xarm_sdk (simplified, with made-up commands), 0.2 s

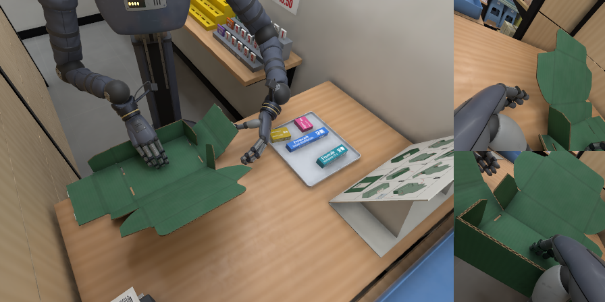R 426 -57 9, 11 17 -98, 94 29 15, 96, tips 15 -8 123, 21 105 124, 5 106 125, -13 107 122, -28 103 103. L 508 192 73, 4 -93 -37, -99 -9 12, 96, tips 14 13 123, 21 -106 124, 4 -106 126, -13 -106 122, -28 -103 103. Base. Camera 1011 -13 734, -58 20 -79, 27 96 4
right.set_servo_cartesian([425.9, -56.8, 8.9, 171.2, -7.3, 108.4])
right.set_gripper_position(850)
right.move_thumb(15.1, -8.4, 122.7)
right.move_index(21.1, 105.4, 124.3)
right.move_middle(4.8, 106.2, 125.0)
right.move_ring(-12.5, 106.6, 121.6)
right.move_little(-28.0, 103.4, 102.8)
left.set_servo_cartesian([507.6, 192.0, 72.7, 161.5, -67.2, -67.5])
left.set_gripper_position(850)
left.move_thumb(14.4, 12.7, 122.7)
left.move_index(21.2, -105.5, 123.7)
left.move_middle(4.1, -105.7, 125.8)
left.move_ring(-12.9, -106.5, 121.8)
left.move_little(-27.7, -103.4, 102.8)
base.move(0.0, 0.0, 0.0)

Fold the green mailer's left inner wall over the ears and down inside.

right.set_servo_cartesian([421.5, -58.2, -6.2, 175.1, -9.8, 108.3])
right.set_gripper_position(746)
right.move_thumb(14.9, -8.2, 122.8)
right.move_index(21.2, 105.9, 124.4)
right.move_middle(3.8, 89.5, 127.9)
right.move_ring(-12.5, 105.9, 121.6)
right.move_little(-28.3, 104.7, 101.9)
left.set_servo_cartesian([523.1, 181.5, 72.3, 139.2, -64.3, -46.0])
left.move_thumb(16.4, 11.1, 123.3)
left.move_middle(4.1, -105.0, 125.8)
left.move_ring(-12.8, -106.2, 121.1)
left.move_little(-28.0, -104.4, 101.9)
base.move(0.1, 0.0, 0.0)
